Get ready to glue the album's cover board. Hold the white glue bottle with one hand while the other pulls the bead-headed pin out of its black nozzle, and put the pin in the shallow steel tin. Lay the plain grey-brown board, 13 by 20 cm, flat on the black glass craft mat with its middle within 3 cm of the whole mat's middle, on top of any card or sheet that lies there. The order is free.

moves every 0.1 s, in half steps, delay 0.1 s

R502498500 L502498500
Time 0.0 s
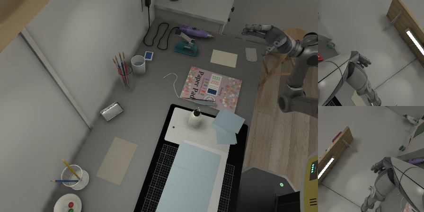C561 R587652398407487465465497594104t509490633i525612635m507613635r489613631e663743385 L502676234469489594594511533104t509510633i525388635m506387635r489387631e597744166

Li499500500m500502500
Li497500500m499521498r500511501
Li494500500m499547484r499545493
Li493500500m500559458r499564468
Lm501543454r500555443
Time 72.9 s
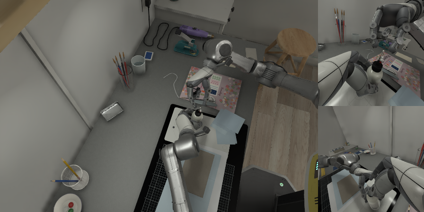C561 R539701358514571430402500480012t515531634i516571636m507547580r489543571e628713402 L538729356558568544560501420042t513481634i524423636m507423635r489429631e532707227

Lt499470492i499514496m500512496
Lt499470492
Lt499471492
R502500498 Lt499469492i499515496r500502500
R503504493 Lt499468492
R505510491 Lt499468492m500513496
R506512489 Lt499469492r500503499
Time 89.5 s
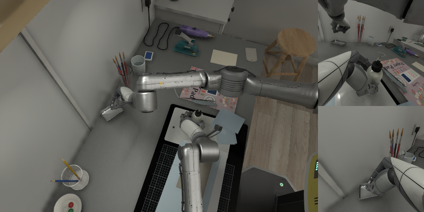C561 R443722367439578486480501598000t517539634i518556634m507549567r489546560e564673361 L538728355539568562585500447042t513481634i525424636m507423635r489429631e535713225

R500544502t500511496e482496450 Lt498471493r500501500
R506522501t500510497e492500475 Lt498471493
Rt500510497 Lt498471493
Rt500510497 Lt498471493
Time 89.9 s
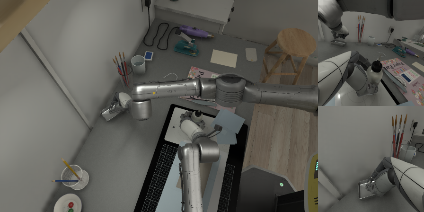C561 R441730367439578489483500598000t517539634i518556634m507549567r489546560e563673357 L538729355539568562585500447042t513481634i525424636m507423635r489429631e535713224

Rt500511497 Lt498471493r500502500
Rt500511497 Lt498471493
Rt500511496 Lt498471493
R508496501t500511496 Lt498471493i498514496
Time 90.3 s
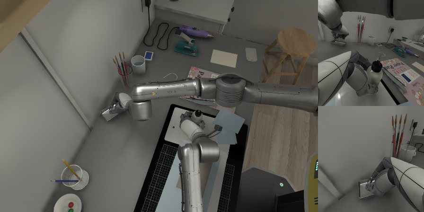C561 R441730367439578489483500598000t517539634i518556634m507549567r489546560e563673357 L538728355539568562585500447042t513481634i525424636m507423635r489429631e535713224

Rt500511496 Lt498471493
R508496501t500511497 Lt498471493
Rt500511497 Lt498471493
Rt500511497 Lt498470492i498515496r500503499
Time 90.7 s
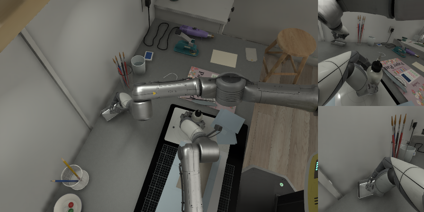C561 R442730367439578489483500599000t517539634i518556634m507549567r489546560e563673358 L538728355539568562585500447042t513481634i525424636m507423635r489429631e535713224

Rt500511496 Lt498471493
R504504499t500511496 L502500500t499486498i499507499m500506499r500501500
R504516501500502502500t500511496 Lt500501500i501500500m500500501r500499500
R504526501t499511496e486496462 Li500499500m500499500
